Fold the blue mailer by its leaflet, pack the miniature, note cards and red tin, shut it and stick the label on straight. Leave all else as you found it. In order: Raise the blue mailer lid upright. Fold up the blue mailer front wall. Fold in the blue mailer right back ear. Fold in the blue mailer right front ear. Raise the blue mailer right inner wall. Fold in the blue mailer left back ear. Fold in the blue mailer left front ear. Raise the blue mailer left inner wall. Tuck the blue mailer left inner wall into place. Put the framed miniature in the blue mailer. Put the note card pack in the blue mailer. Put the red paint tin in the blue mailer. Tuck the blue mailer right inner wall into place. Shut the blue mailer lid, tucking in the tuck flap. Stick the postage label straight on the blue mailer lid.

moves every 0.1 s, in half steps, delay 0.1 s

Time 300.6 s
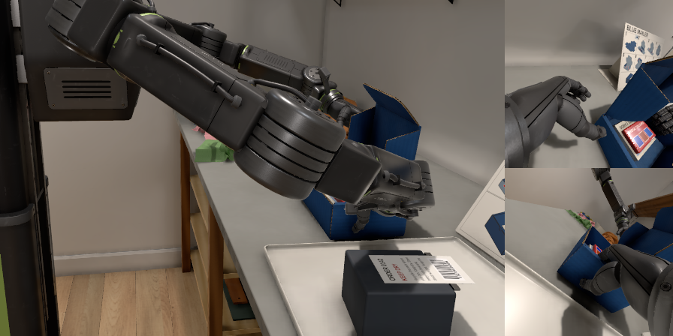C516 R549590470494592538483461591006t513532604i517550605m504551604r489551602l476557592e510533384 L562566536496554416401488497060t513497604i518424605m504424605r489424602l477423591e471522584

L508510455e516506487
L503504476
hold
hold
hold
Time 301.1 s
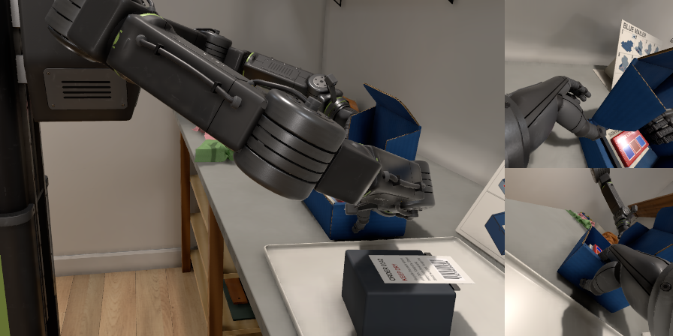C516 R549590470494592538483461591006t513532604i517550605m504551604r489551602l476557592e510533384 L563567528496553415401488497060t513497604i518424605m504424605r489424602l477423591e473522582

hold
hold
hold
L501500497
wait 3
R496518502490500499500
R496516505480500497500t502517493i500489496m500497499r500497499
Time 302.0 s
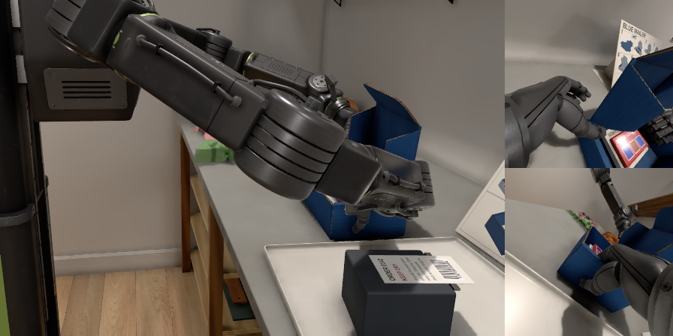C516 R549590470494592538483462591006t513532604i517550605m504551604r489551602l476557592e510532384 L564567528496553415401488497060t513497604i518424605m504424605r489424602l477423591e473522582

R497514506472500495500t503526487i499484494m500494498r501496499l501497499
R497512506469502496500t504528485i499482493m500493497
R495508507469502496500
R497506506470502496500i499482492m500493497r500495498e526460522
R496506505479500495500
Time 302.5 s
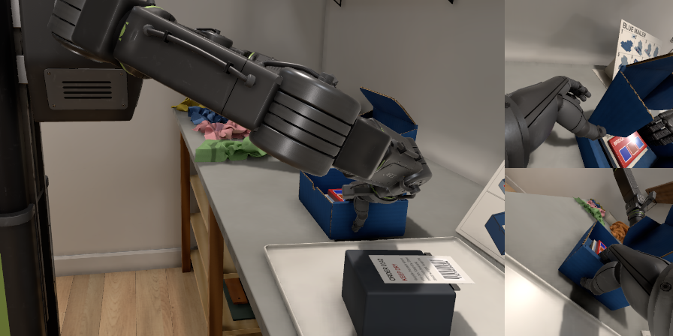C516 R549591470498598517482483597004t513534603i518549605m504550604r490551602l477554591e515524386 L564567528496553415401488497060t513497604i518424605m504424605r489424602l477423591e473522582

hold
hold
hold
R498512501t504528485m500495498r501497499 L496500493
R498516501 L496498484
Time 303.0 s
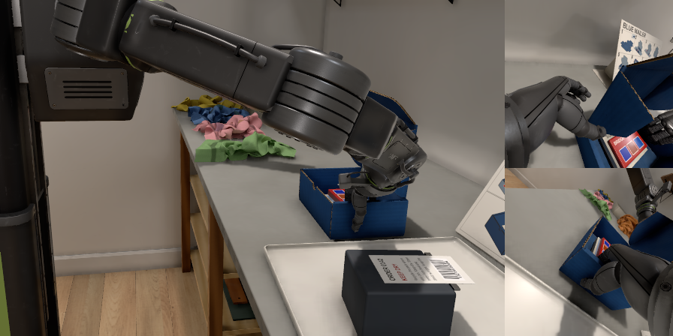C516 R548591470500599511482489598004t512533603i514549605m504550604r489550602l477554591e516522387 L564567528496553415401488497060t513497604i518424605m504424605r489424602l477423591e472522582

R498518501 L499496473
L506496465
R500516500 L516496462
L522496465
L519496476
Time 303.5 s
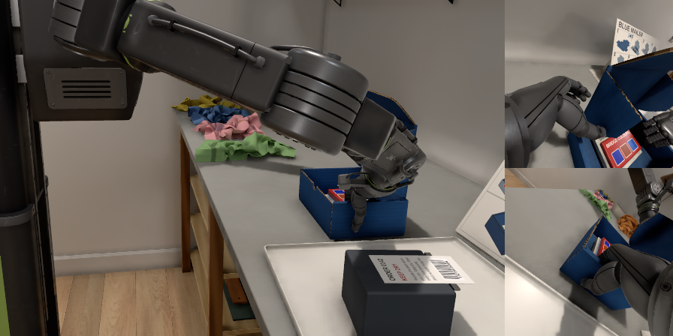C516 R548591470500599511482489598004t512533603i514549605m503550604r490550602l477554591e516522388 L565567521496553415401488497060t512497604i518424605m504424605r489424602l477423591e476521580

hold
hold
hold
L500500500t501499500i500503500m499503500r500503500l500502501
L500496500i500509500m499508500r500509500l500508501
L500494500i500513500m500512500r500513500l500512501
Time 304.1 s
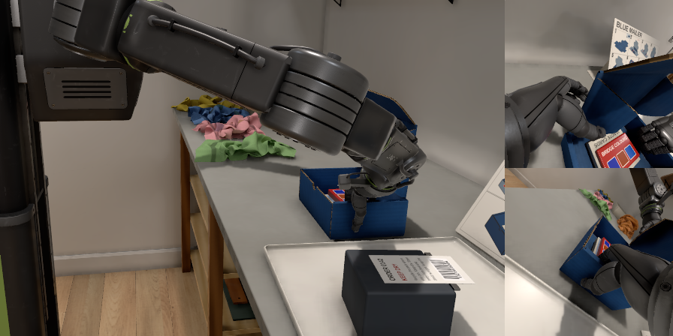C516 R548591470500599511482489598004t512533603i514549605m503550604r490550602l477554591e516522388 L567566519496553415401488497059t512498604i518426605m503426605r489425602l477424591e477521579

L500492500i500512500m500512500r500512500l499511500
L498488501t501498500
L498482501t501490501i500500499m500498500r500502500l500501500
L498474501i500498500l500499500
L496468502t501488500i500501500m500499500r500502500l500502500
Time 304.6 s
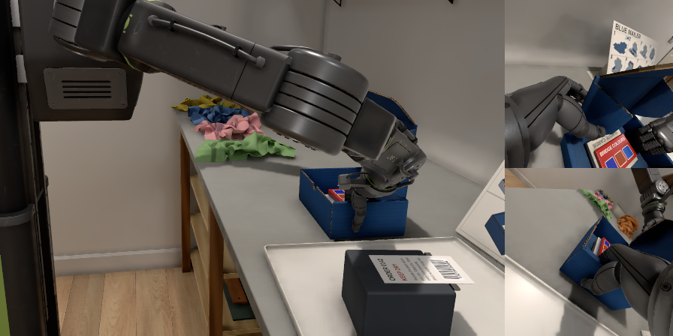C516 R548591470500599511482489598004t512533603i514549605m503550604r490550602l477554591e516522388 L566563519496553415401488497044t512494605i518438605m503437605r489438602l477436592e477519580

L496466502r500503500l500503500
L497468504t501492499i500504500m500504500r500504500l500505500
L498472501t501493499i500505500m500505500r500505500l500505500
L498478501t501494499r500505500l500505500
Lt501494499i500504499m500504499r500504500l500504500
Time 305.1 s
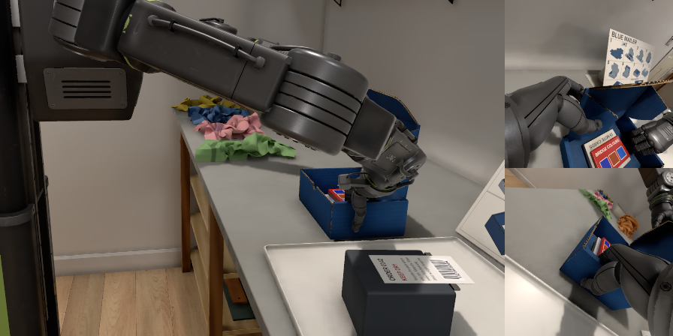C516 R548591470500599511482489598004t512533603i514549605m503550604r490550602l477554591e516522388 L565556519496553415401488497030t512483604i518442605m503439605r489443602l477442592e476515582

Lt501494499i500504499m500504499r500504500l500504500
Lm500503500r500503500
Lt501495500i500503500m500502500
Lt501494499i500504499m500502500r500502500l500502500
L501500502t501492499i500505500m500503500r500503500
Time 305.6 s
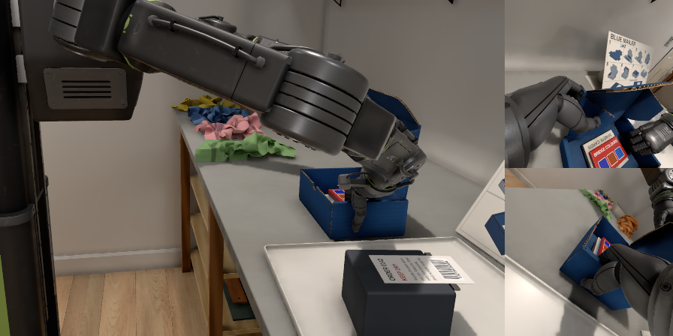C516 R548591470500599511482489598004t512533603i514549605m503550604r490550602l477554591e516522388 L565555519496553415401488497021t512479604i518446605m503444605r489447602l477446592e476514582

Lt501491498i500506499m500504500r500503500l500502500
Lt499501501i500504501m500503501l500502500
Lt500488500i500506500m500508499r501511496
Lt499493502i501506500m500509498r501512495
L500500500t498493501i501507499m500509497r501511495
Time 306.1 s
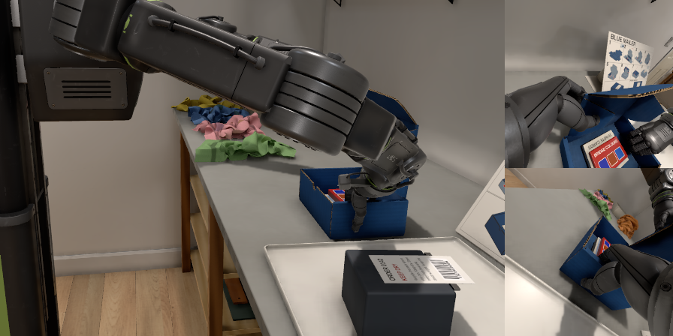C516 R548591470500599511482489598004t512533603i514549605m503550604r490550602l477554591e516522388 L565555520496553415401488497011t513474605i518451605m503451605r489453601l476449592e476514582

Lt498490500i500509498m501509497r502511494
Lt499483496i499506498m501509496r502511493
Lt501474492m501509496r502510494
Lt499480494i498500499m500509495
Lt497493497i499501499m499500500r499500501
